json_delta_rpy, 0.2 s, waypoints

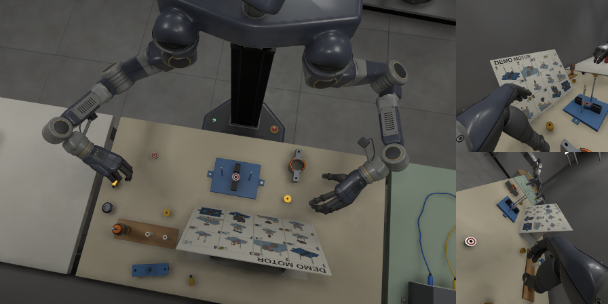R 450 -358 1000, 33 17 -93, 12 97 22, 30, tips 15 24 124, 24 70 125, 6 70 126, -10 40 66, -22 39 60. L 396 284 1013, 6 -62 -78, -88 33 -33, 96, tips 15 12 123, 21 -106 124, 4 -106 125, -13 -107 122, -28 -104 102. Base. Camera 600 30 2010, -27 -5 -96, -17 99 -1

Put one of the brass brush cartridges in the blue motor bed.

{"right": {"position": {"x": 12.6, "y": -58.7, "z": -59.2}, "rotation": {"roll": -11.2, "pitch": 8.3, "yaw": -5.3}, "grip": 0.32, "thumb": {"thumb_x": 0.1, "thumb_y": -0.4, "thumb_z": 0.1}, "index": {"index_x": 0.0, "index_y": -0.1, "index_z": -0.4}, "middle": {"middle_x": 0.0, "middle_y": 0.7, "middle_z": -0.2}, "ring": {"ring_x": 0.2, "ring_y": 0.0, "ring_z": -0.3}, "little": {"little_x": 0.5, "little_y": 0.3, "little_z": -0.4}}, "left": {"position": {"x": -0.1, "y": -0.1, "z": -0.2}, "rotation": {"roll": 0.3, "pitch": 0.3, "yaw": 0.4}}, "base": {"forward": 0.0, "left": -0.4, "turn_left": 0.0}}
